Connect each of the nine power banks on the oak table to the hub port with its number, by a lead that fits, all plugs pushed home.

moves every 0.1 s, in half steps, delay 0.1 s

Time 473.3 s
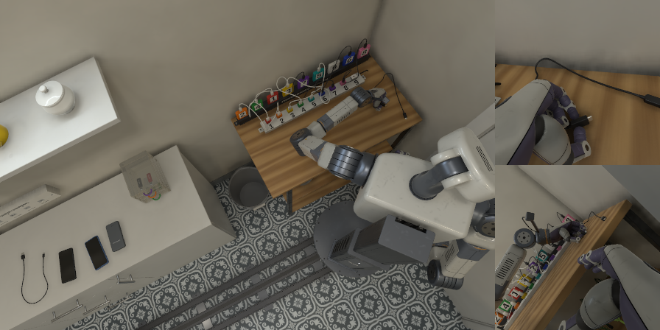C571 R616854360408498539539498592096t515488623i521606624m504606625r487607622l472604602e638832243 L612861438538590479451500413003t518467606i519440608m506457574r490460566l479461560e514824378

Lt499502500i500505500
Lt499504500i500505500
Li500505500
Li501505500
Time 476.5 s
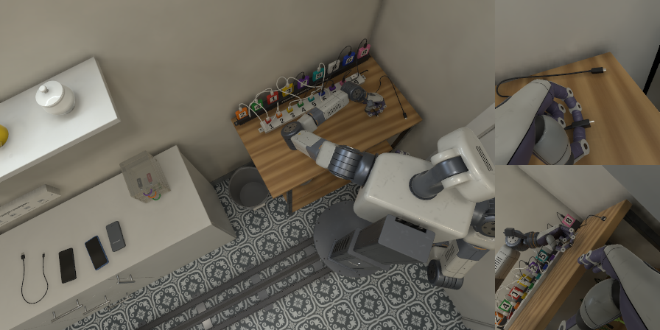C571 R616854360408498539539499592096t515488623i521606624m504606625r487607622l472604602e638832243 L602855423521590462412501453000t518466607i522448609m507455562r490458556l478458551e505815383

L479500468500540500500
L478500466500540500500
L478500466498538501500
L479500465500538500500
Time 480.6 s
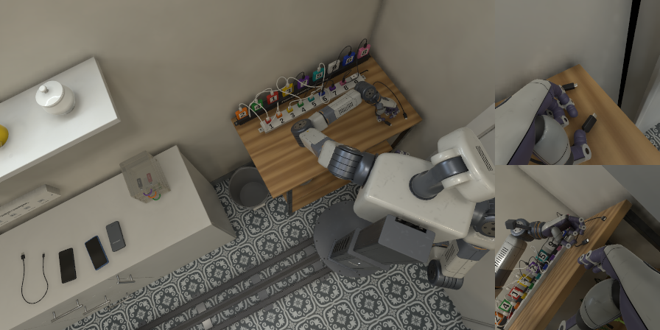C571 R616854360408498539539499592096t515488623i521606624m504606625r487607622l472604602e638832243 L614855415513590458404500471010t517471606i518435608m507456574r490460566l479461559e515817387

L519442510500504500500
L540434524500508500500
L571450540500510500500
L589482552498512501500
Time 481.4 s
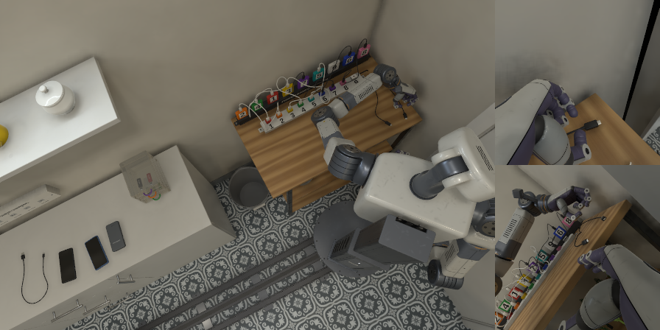C571 R616854360408498539539499592096t515488623i521606624m504606625r487607622l472604602e638832243 L633847426508590456402500482010t517471606i518435608m507456574r490460566l479461559e540813398

L503536503
L500516500
hold
hold
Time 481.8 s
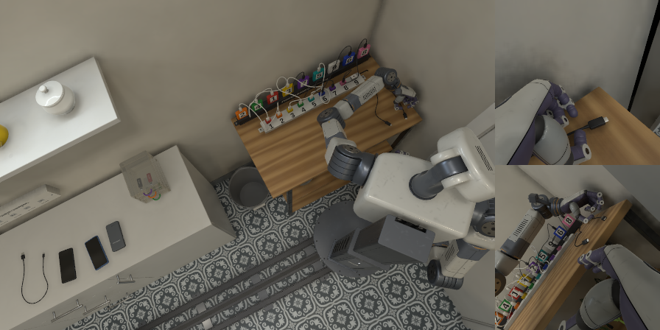C571 R616854360408498539539499592096t515488623i521606624m504606625r487607622l472604602e638832243 L635855428507590457401500484010t517471606i518435608m507456574r490460566l479461559e544814397

L504510479
L507522461
L507534461
L505532481
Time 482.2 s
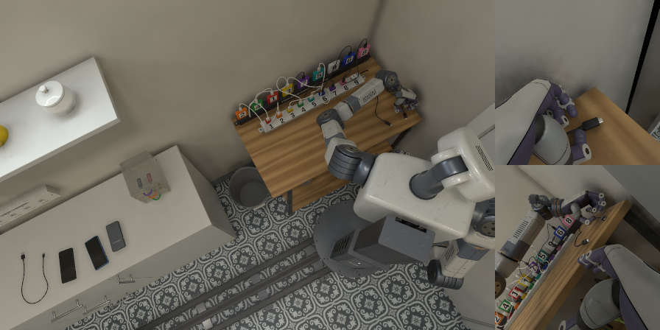C571 R616854360408498539539499592096t515488623i521606624m504606625r487607622l472604602e638832243 L636857424507590457401500484010t517471606i518435608m507456574r490460566l479461559e543816395

L502522493
hold
L500508500
hold
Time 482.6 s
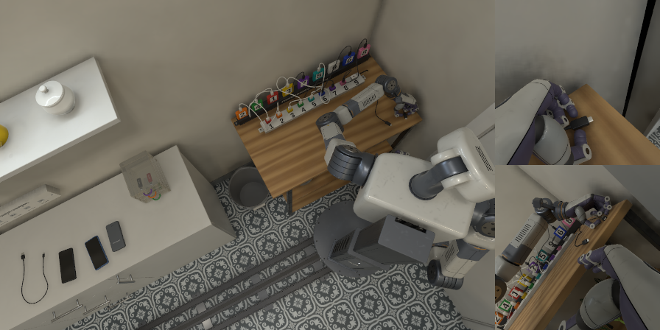C571 R616854360408498539539498592096t515488623i521606624m504606625r487607622l472604602e638832243 L637861422508590457401501484010t518471606i518435608m507456574r490460566l479461559e543818394

hold
Lt499495500i500505500
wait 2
Li501505500
hold
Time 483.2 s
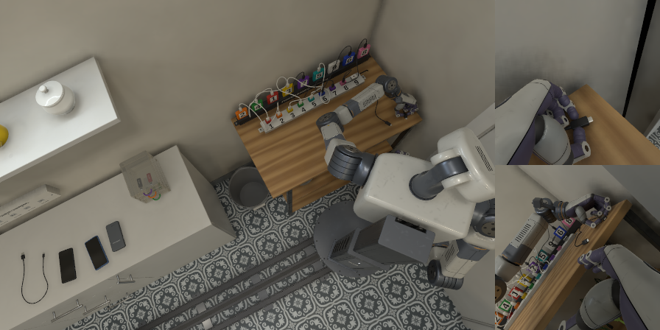C571 R616854360408498539539498592096t515488623i521606624m504606625r487607622l472604602e638832243 L637861422508590457401501484005t518467606i518439607m507456574r490460566l479461559e543818394

Lt500502500i500500501
Lt500500499i500501499m500500499
Lt500497498i500504497m500500497r500500497l500500497
Lt501494498i501505497l501500497
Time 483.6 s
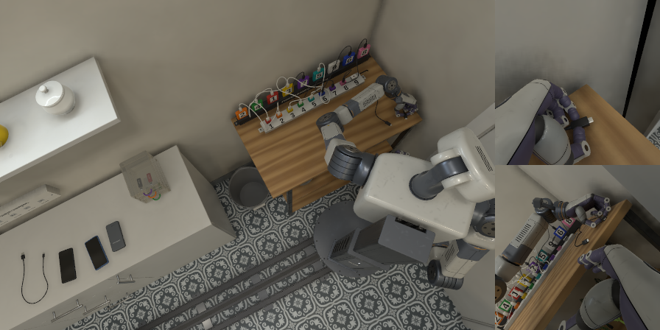C571 R616854360408498539539498592096t515488623i521606624m504606625r487607622l472604602e638832243 L637861422508590457401501484004t518467605i519442607m507456574r490460566l479461559e543818394

Lm500500497
Lt500494498i501507498m500500497r500500497l501499498
Lm500500497l500500498
L497492500501500502500m500500497r500500497l500500498
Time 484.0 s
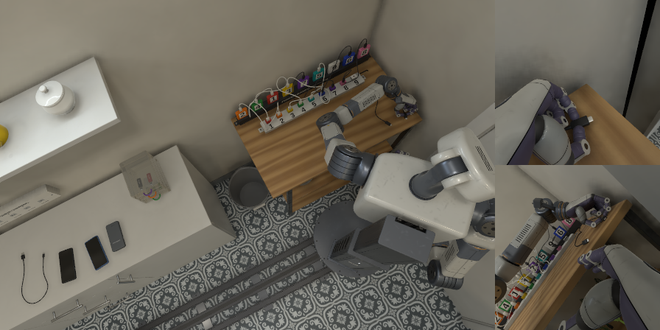C571 R616854360408498539539498592096t515488623i521606624m504606625r487607622l472604602e638832243 L637861422508590457401501484002t519466605i519442607m507456570r490460562l479460556e543818393

L496472501503498503500m500500497r500500497l500500498
L488444510514500504500t500495498i501506497m500500497l500499498
L475422520528504506500t500497499i501504498m500500497r500499497l500499498e462464529
L458424534545512505500t500498499i501503498m500500497
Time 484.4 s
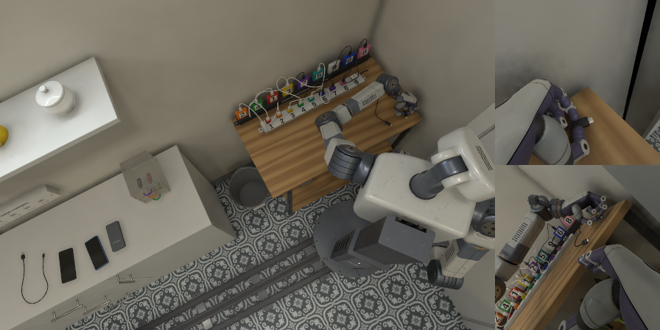C571 R616854360408498539539499592096t515488623i521606624m504606625r487607622l472604602e638832243 L636856422507591460401500483002t518466606i518442608m507456567r491460559l479460554e541817395

L442442542555520501500t500497499i501504498m500499498r499499499l500499499
L431460551563526495500t500498499i500503498r499499499l500499499
L423472555565526491500r499498500
L419480559565520488500m500500501r500499500
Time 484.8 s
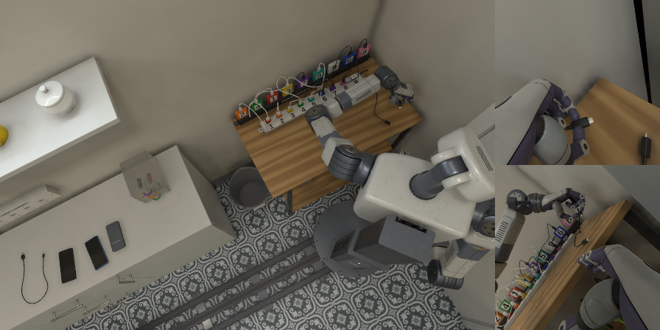C571 R616854360408498539539499592096t515488623i521606624m504606625r487607622l472604602e638832243 L627845430503599489400502493002t518466606i519442608m507455564r490459557l479459552e528810399

L417482560564508489500l500500501
L418484561559492493500r500500501
L421484562557474500500
L426486561553458508500
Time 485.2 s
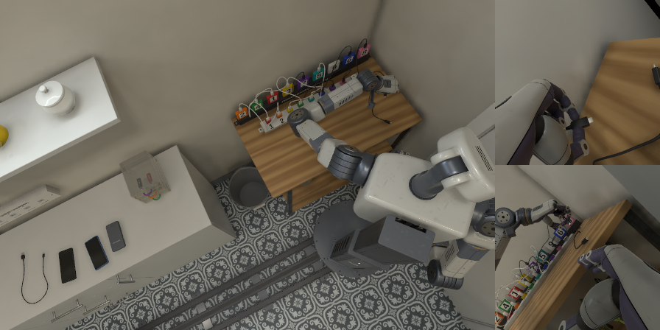C571 R616854360408498539539498592096t515488623i521606624m504606625r487607622l472604602e638832243 L610840445510593536401509504003t518466606i518442608m507455564r490458557l478458552e510807393

L431484561550446516500
L434486564549436522500t501497499i501504498r500500499l501500499
L436490567548434528500t501496498i501505497m500500499
L439504568547440529500i501506497r500499498
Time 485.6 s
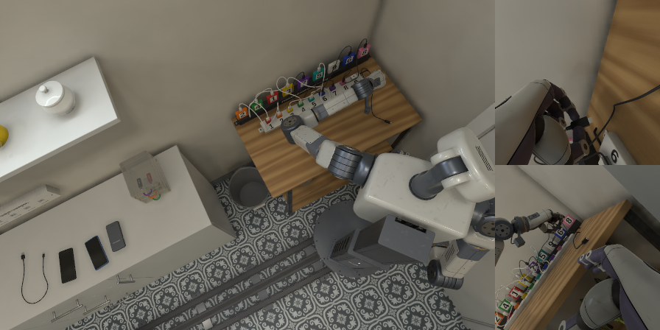C571 R616854360408498539539498592096t515488623i521606624m504606625r487607622l472604602e638832243 L595836459485574565403503474003t518466606i518442608m507455564r490458558l478458552e505811387

L446522570546452527500t500494497l500500499
L457538561540466524500i501507496m500500499
L472540548532482517500
L484532531522492511500t501493497i502508496
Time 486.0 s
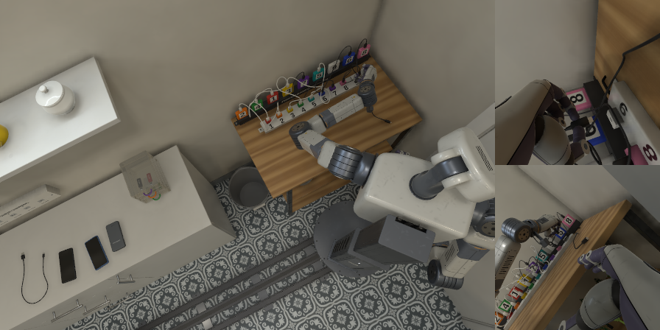C571 R616854360408498539539499592096t515488623i521606624m504606625r487607622l472604602e638832243 L583838472451547573417500445002t518466606i518442608m507455563r490457556l478458551e514819384

L494518515t500494498i501507497
Lt500496499i501505498
Lt500497499i500504498m500500501
Lr500501501l500500501
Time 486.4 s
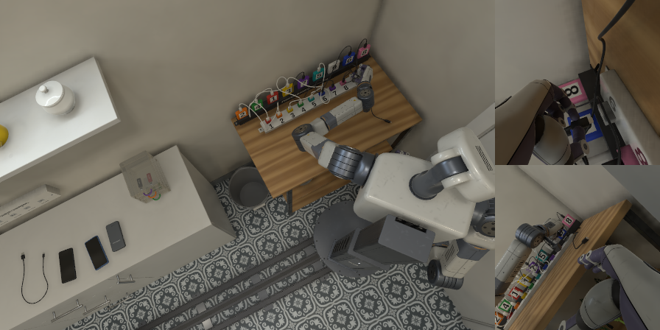C571 R616854360408498539539499592096t515488623i521606624m504606625r487607622l472604602e638832243 L580841476447538576419502442002t518466606i518442608m507455563r490457556l478458551e516821383

Lm500500502
hold
hold
hold
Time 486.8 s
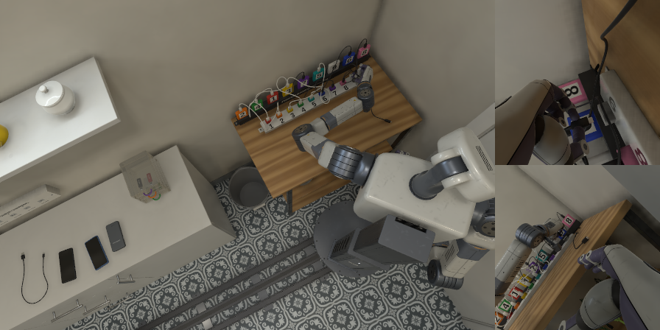C571 R616854360408498539539499592096t515488623i521606624m504606625r487607622l472604602e638832243 L580842476447538576419502442002t518466606i518442608m507455564r490458557l478458552e516821383

hold
L498506501502506499500
L498512501503512497500
L497516500503516497500
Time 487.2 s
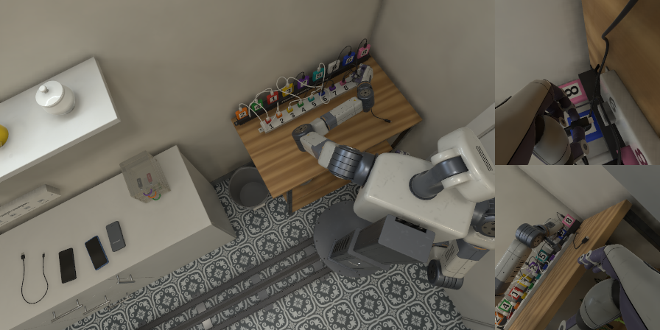C571 R616854360408498539539499592096t515488623i521606624m504606625r487607622l472604602e638832243 L581842477448538576418502443002t518466606i518442608m507455565r490458557l478458552e516821383

L500514500503516497500
L500508500502512499500
L500504500
hold
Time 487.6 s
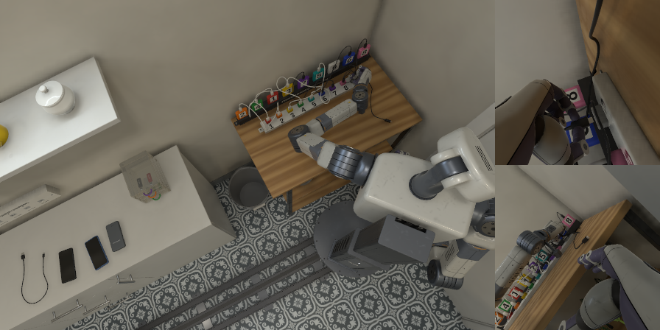C571 R616854360408498539539498592096t515488623i521606624m504606625r487607622l472604602e638832243 L581844477456537582413505451002t518466606i518442608m507455565r490458557l478458552e512820381

hold
L500502500
hold
hold
hold
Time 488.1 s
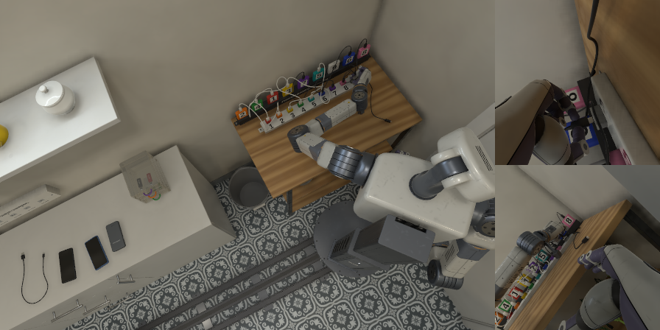C571 R616854360408498539539499592096t515488623i521606624m504606625r487607622l472604602e638832243 L581845477457537582413505452002t517466606i518442608m507455565r490458557l478458552e511820381

L500504500500494500500t501496498i501505497
L500506500500490500500t501495498i501506497m500500499r500499500
L500508500m500500498r500499499l501500499
L500510500500496500500
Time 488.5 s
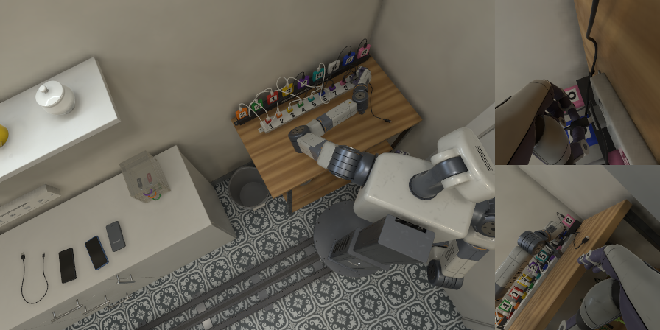C571 R616854360408498539539498592096t515488623i521606624m504606625r487607622l472604602e638832243 L581845477454537581414505449002t518466606i518442608m507455565r490458557l478458552e513821381

Lt502493498i502507496
Lt502492497i502508495
L500506500t502491496i502510494
Lt502491496i502511493
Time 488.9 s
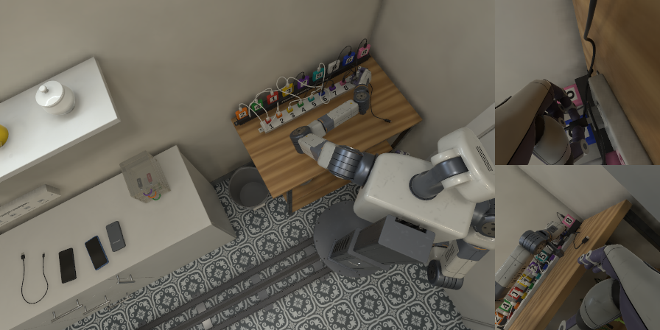C571 R616854360408498539539498592096t515488623i521606624m504606625r487607622l472604602e638832243 L580846477453537580415505447002t518465606i519442608m507455563r490457556l478458551e514822381

Lt502489495i502512492
Lt503486493i503516490
Lt503485492i502517488
L500508497t504484492i502518488
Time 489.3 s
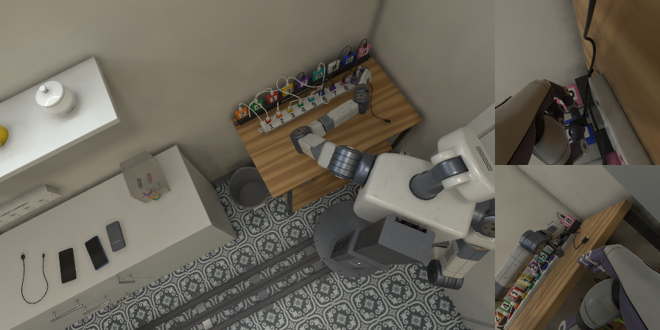C571 R616854360408498539539498592096t515488623i521606624m504606625r487607622l472604602e638832243 L580846477452537580415505447001t517465606i520442609m507455563r490457556l478458551e514822381

L500510500
L499514498
L499518498
L499520498
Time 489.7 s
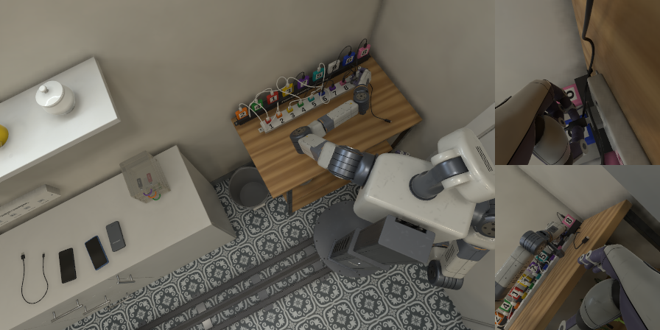C571 R616854360408498539539498592096t515488623i521606624m504606625r487607622l472604602e638832243 L580846477453536580415505447001t517465606i518442609m507455563r490457556l478458551e514822380

L499524498
L496524498
L496526498
L496524498
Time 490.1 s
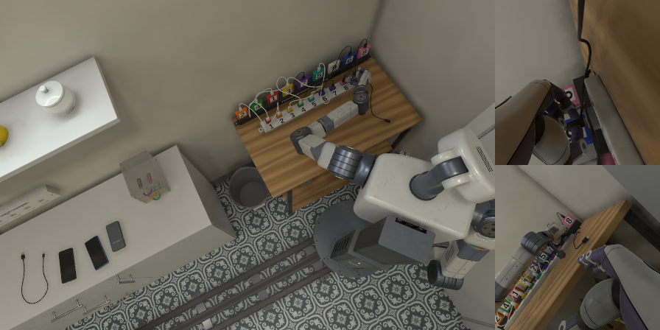C571 R616854360408498539539498592096t515488623i521606624m504606625r487607622l472604602e638832243 L580847477453536580415506447001t516464605i518442609m507455563r490457556l478458551e514822380

hold
Lt503484492i504518488
hold
hold
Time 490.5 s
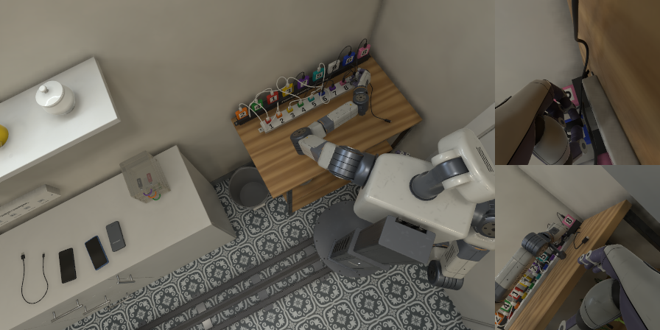C571 R616854360408498539539498592096t515488623i521606624m504606625r487607622l472604602e638832243 L580848477453536580415506447000t516464605i518442609m507455563r490457556l478458551e514823380

hold
hold
L497514500t504486492i504517488
L497508500t503492496i502510493m500501504r500501502l500501501
L499502498t503502500i501500497m500500506r500501504l501502505
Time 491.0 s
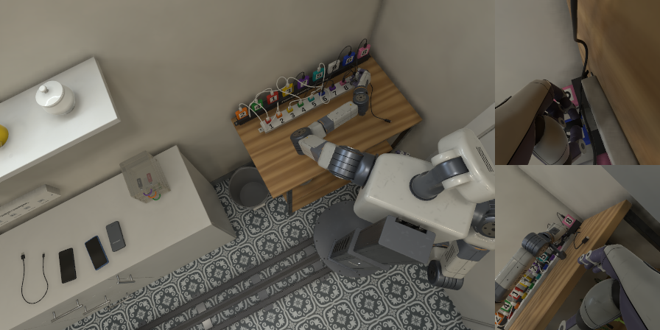C571 R616854360408498539539498592096t515488623i521606624m504606625r487607622l472604602e638832243 L580848476453536580415506447000t515464605i518442609m507455563r490457556l478458551e514823380

L500496500497502500500t502506502i499494499m500502509r500502506l501502508
L498486501493504501500t502507502i499494499m499501508
L500474503490508500500t501507502i499494500
L500466503487512500500t501503501i500498500r500500502l500500502
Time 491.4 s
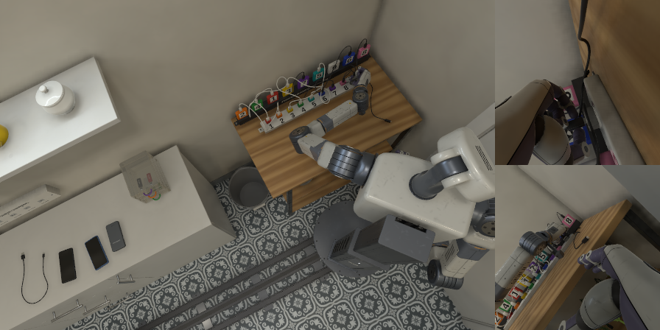C571 R616854360408498539539499592096t515488623i521606624m504606625r487607622l472604602e638833243 L580847477454539580414503449008t517469606i518436608m506457573r490459562l479461558e513822380

L501470502487512500500t500501500m500499501r500500502
L501480502490508500500t500499500i500501500
L500492500i500501500r500500502
hold
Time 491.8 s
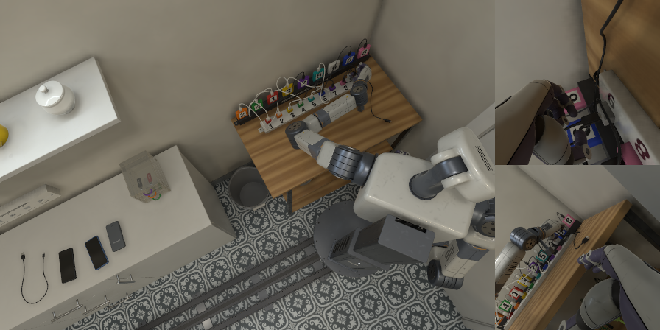C571 R616854360408498539539498592096t515488623i521606624m504606625r487607622l472604602e638832243 L580842477459544580411500454011t518471607i518435608m506457574r490459564l479461560e509816384

L500500500
hold
Lt500496500i501505500
hold
Li500505500
Lt499498500i500505500
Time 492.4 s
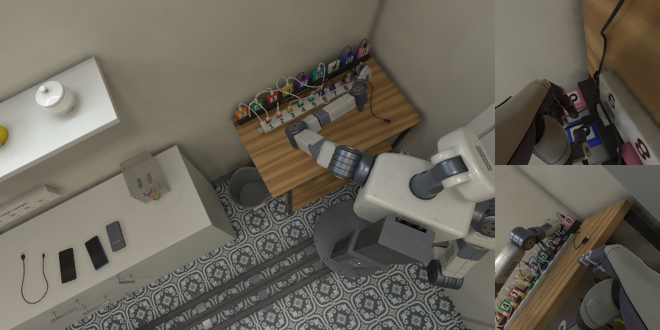C571 R616854360408498539539499592096t515488623i521606624m504606625r487607622l472604602e638832243 L580842477459545579411500454006t518468607i518439608m506456574r490459566l479461560e509816384

Lt499498500i500505500
Lt500502500i501505500
L498502501t500504499i501505499
L498506501t500501499i500501499
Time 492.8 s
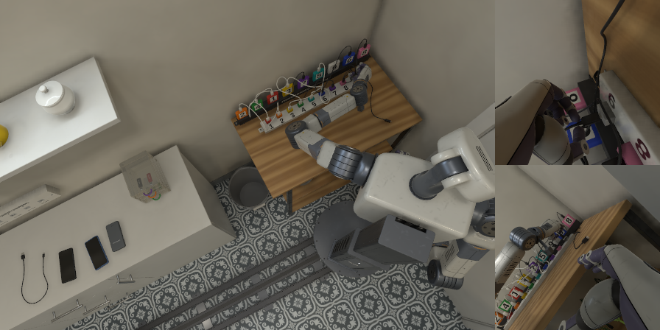C571 R616854360408498539539499592096t515488623i521606624m504606625r487607622l472604602e638832243 L580842477459545579411500454001t517466607i519444608m506456574r490459566l479461560e509816384

L497510500t501494497i501504497m500500499r500500499l500500499
L499514498t501487495i502509494m500500497r500500497l500500497
L497516500t502482490i503515490
L496520498t502484491i503515490m500500497r500500497l501500497
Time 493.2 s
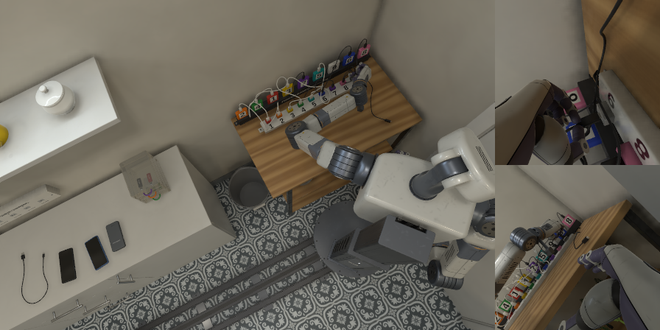C571 R616854360408498539539498592096t515488623i521606624m504606625r487607622l472604602e638832243 L580842477459545580411500454000t518463605i520447606m506456573r490459565l479461559e509816384

L493526498t502484491i502516490m500500497r500500497l501499497
L493528498t503484491i503516490m500500497
L494532499t503484490m500500497r500500497l500500498
L494534499t503483490i504517489m500500497r500500497l500500498
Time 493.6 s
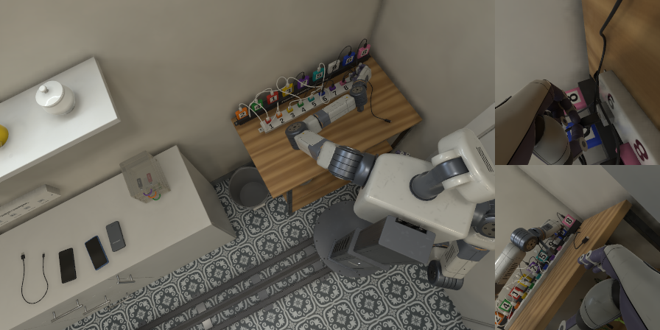C571 R616854360408498539539498592096t515488623i521606624m504606625r487607622l472604602e638832243 L580842477460544580411501454000t517462605i519447607m506456569r490459561l479460555e509817384

L493532501
Lm500500497r499499498l500499498
hold
Li504518488m500500497r499499498l500499498
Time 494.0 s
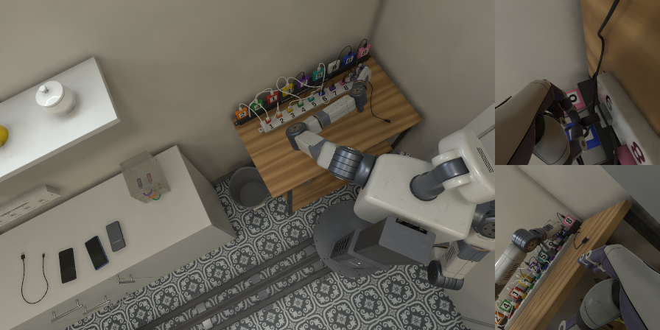C571 R616854360408498539539498592096t515488623i521606624m504606625r487607622l472604602e638832243 L581843477460544580411501455000t517462605i519446607m506456567r491459558l479460553e509817383

hold
L492530499r500499499
L494524499t502489493i502512492m500500502r500500501l500500501
L494516499t501500498i500499498m500500507r500501506l501501503
L497508500t501508502i499490500m500500509l500501505
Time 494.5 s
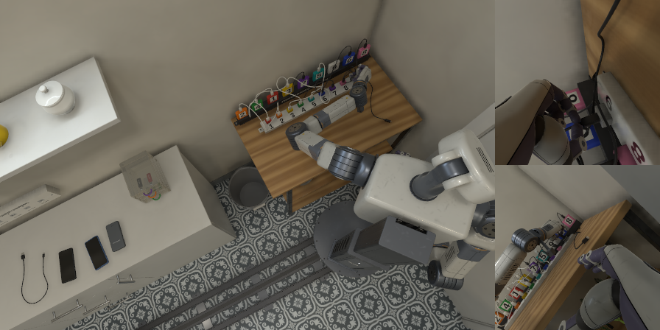C571 R616854360408498539539498592096t515488623i521606624m504606625r487607622l472604602e638832243 L581843477460544580411501455000t517462605i519446607m506456564r490458556l478459551e509817383

L499502498t500510503i498489501m500501508l500501504
L502498499t500510503i498489502m500500505r500500502
L503494497500500500500t500504500i499495501r500500502l500500502
L510486484492496494500i500499500r500500502
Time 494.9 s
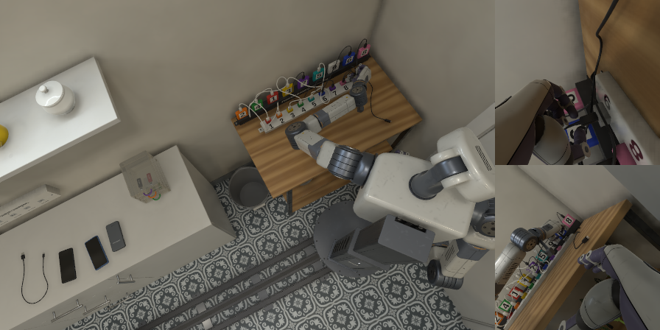C571 R616854360408498539539499592096t515488623i521606624m504606625r487607622l472604602e638833243 L580843477459545579411500454009t518470607i518436608m506457573r490459562l478460556e509817384

L519476466485492484500i500501500r500500502
L529466448474490475500r500500502l501500502
L534466434468486467500i500501500r500500502
L539474424462484464500
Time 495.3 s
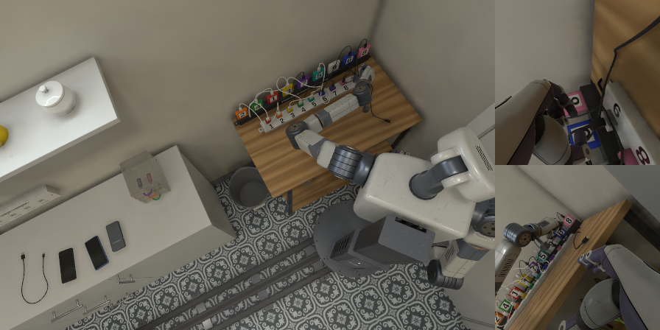C571 R616854360408498539539499592096t515488623i521606624m504606625r487607622l472604602e638832243 L584839471461556573413503450011t518471606i517435608m506457574r490459565l478460558e510817384

L541488420460482460500l500501501
L544500418456482459500
L543506416456480456500
L543508416457480457500e524530475
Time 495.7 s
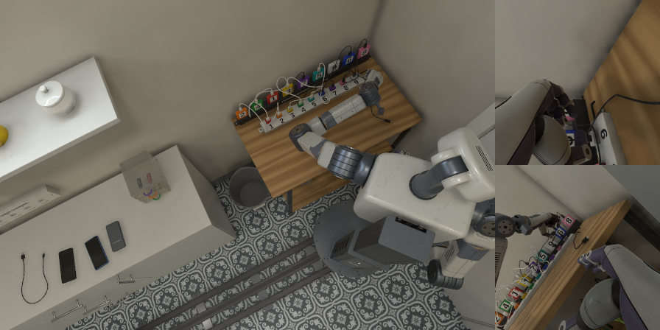C571 R616854360408498539539499592096t515488623i521606624m504606625r487607622l472604602e638832243 L592837454472582550422511439010t518471606i518435608m506457574r490459566l478461560e514821382

L543508413457482457500
L541508415456482459500
L540512416455482457500
L538520423456482459500
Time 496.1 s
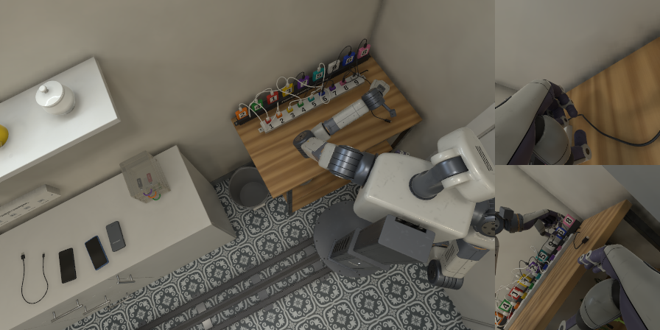C571 R616854360408498539539499592096t515488623i521606624m504606625r487607622l472604602e638832243 L601839436495598521434512426010t518471606i518435608m506457574r490459566l478461560e519827376

L532530432459482459500
L524548447460482460500
L514560463462484464500
L506564482470486470500
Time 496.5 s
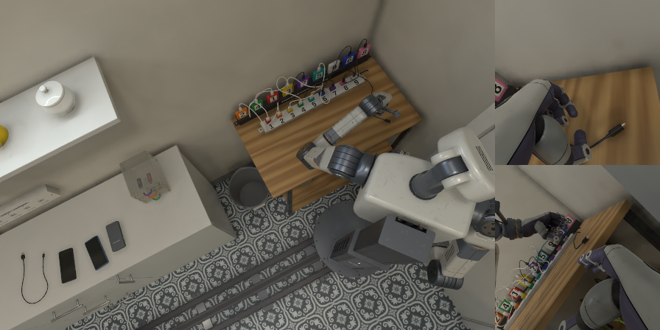C571 R616854360408498539539499592096t515488623i521606624m504606625r487607622l472604602e638832243 L609845421522597493446506416010t518471606i518435608m506457574r490459566l478461560e521834364

L501556494478490476500
L500536500487494487500
hold
L500502500
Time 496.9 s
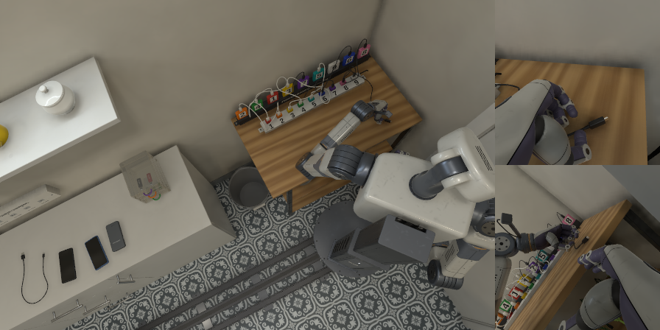C571 R616854360408498539539499592096t515488623i521606624m504606625r487607622l472604602e638832243 L610855418538590479453500412010t518471606i518435608m506457574r490459566l478461560e520837355

hold
hold
L502502490507500496500t500498499i500502499
L506504479514500491500t500492497i501508497m500500498r500500498l501500498
L510506471518500490500t500497499i500503499m499500500r500501500l501500500
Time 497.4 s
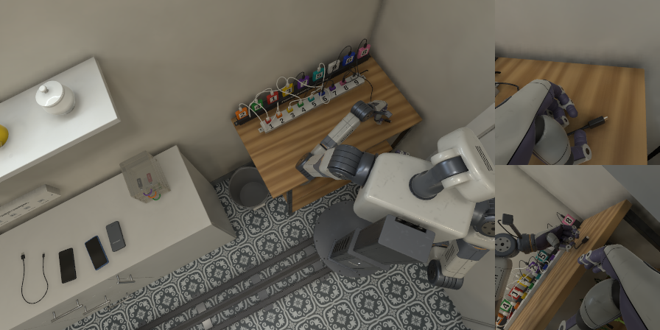C571 R616854360408498539539499592096t515488623i521606624m504606625r487607622l472604602e638832243 L610855418538590480453500412010t518471606i518435608m506457574r490459566l478461560e520837354

L510504471518500490500t501491497i502508497m500500498r500500498l501499498
L510506471518500490500t500501501i500500501m500500501r500500501l500500501
L508506475516500492500t501494498i501507498m500500498r500499499l500500499
L505506483511500494500t499502501i499500501m500500501r500500501l500500501
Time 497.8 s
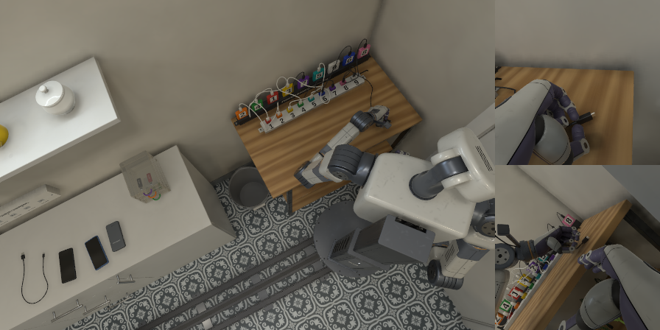C571 R616854360408498539539499592096t515488623i521606624m504606625r487607622l472604602e638832243 L612856413545589491454515413000t518463604i519443605m506457573r490460565l479461558e518839345

L502502493t499503502i499497502m500500501r500500501l500500501
hold
Lt500503502
hold
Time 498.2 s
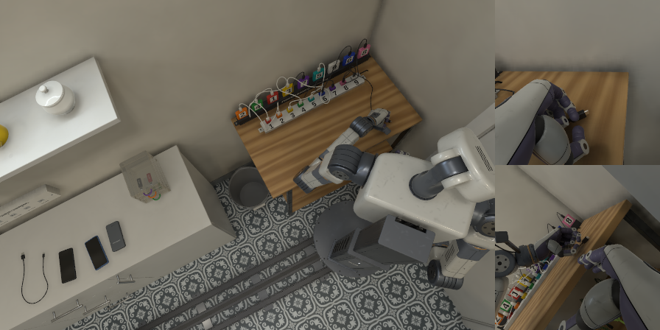C571 R616854360408498539539498592096t515488623i521606624m504606625r487607622l472604602e638832243 L613857411547588496454520413002t517466606i518441607m506457574r490460566l478461560e517839341

L500502500
L500508503
L502510506
L506508513
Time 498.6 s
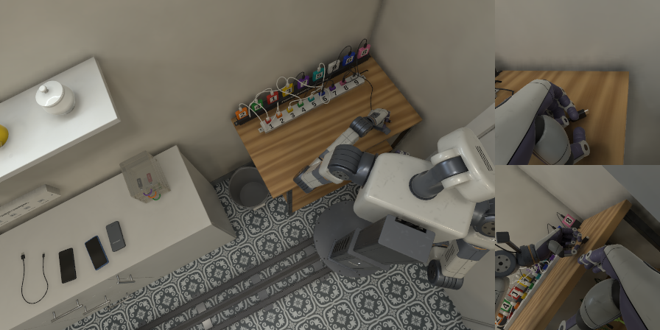C571 R616854360408498539539498592096t515488623i521606624m504606625r487607622l472604602e638832243 L613858411547588495454520413004t518467607i518440608m506457574r490460566l478461560e517839341

L508502516
L510502518
L508502516
L507502515
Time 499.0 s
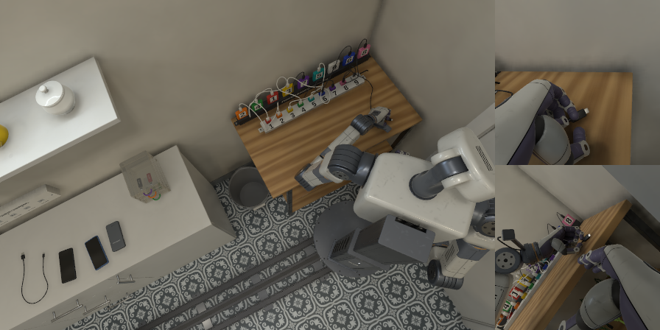C571 R616854360408498539539499592096t515488623i521606624m504606625r487607622l472604602e638832243 L614858414547588495454520413004t518467607i518440608m506457574r490460566l478461560e518839343

L506504513
L505506509
L505506506
L505506506
